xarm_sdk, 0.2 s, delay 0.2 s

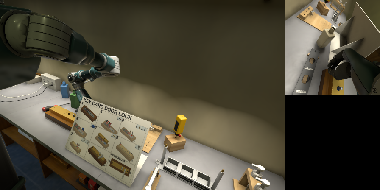R 426 -47 115, 1 0 -100, -53 -85 -1, 0, tips 15 39 124, 24 53 125, 6 53 125, -10 41 59, -21 41 54. Base. Camera -308 -490 637, 90 10 -42, 17 -98 11
arm.set_servo_cartesian([426.4, -46.7, 114.9, -179.7, -0.3, -32.3])
arm.set_gripper_position(0)
arm.move_thumb(15.0, 38.9, 124.1)
arm.move_index(23.6, 53.3, 125.3)
arm.move_middle(6.1, 53.0, 124.9)
arm.move_ring(-9.6, 41.0, 59.4)
arm.move_little(-21.3, 40.7, 53.9)
base.move(0.0, 0.0, 0.0)

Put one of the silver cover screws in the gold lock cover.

arm.set_servo_cartesian([390.9, -24.0, 114.0, -179.9, -0.1, -49.7])
arm.set_gripper_position(5)
arm.move_thumb(15.8, 44.1, 122.1)
arm.move_index(22.6, 50.3, 124.1)
arm.move_middle(6.0, 50.3, 123.9)
arm.move_ring(-9.8, 40.6, 59.6)
arm.move_little(-20.9, 40.6, 53.8)
